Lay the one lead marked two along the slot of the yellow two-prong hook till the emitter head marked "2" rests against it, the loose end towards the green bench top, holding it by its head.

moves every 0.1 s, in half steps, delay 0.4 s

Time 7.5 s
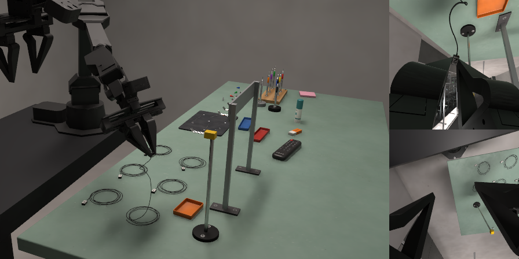C521 R428550428499600499525502597066 L483593448554566448579482558008

L522420482464478476500
L529424478464476476500
L535432479465476478500
L543436479470480479500
L552440482476486484500
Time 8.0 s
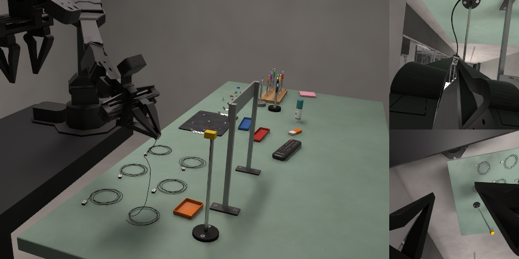C521 R428551428498600499525502597066 L485582447569547445566489574008

L547452483485492487500
L544462489
L531468493
hold
hold
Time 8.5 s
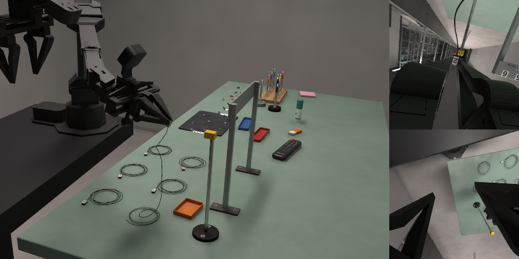C521 R428551428498600498525502597066 L492573443582527449553498585008

hold
hold
hold
hold
L510470499
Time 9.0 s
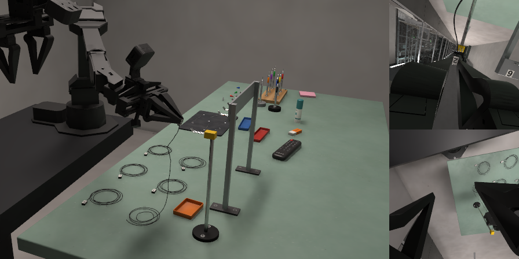C521 R428551428498600498525502597066 L497572442584524451551499586008

L514470500496498496500
L523468501496496496500
L527466502
L528466501494496497500
L524468499
L517470498
L511472498
hold
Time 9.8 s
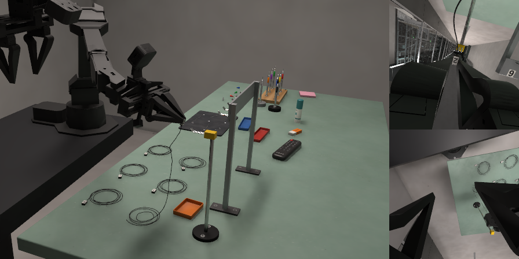C521 R428551428498600498525502597066 L499572442584524451551498586008

hold
L509472497
L513470496
L519470496
L521470496
L524470497
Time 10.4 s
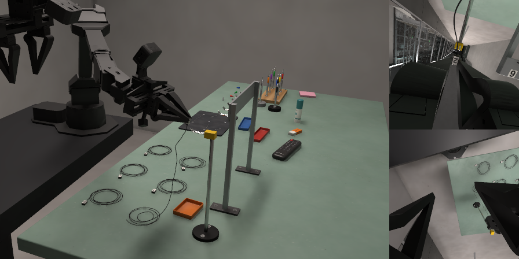C521 R428551428498600498525502597066 L501571442584524452550498587008

L523470495
L521472494
L519472494
hold
hold
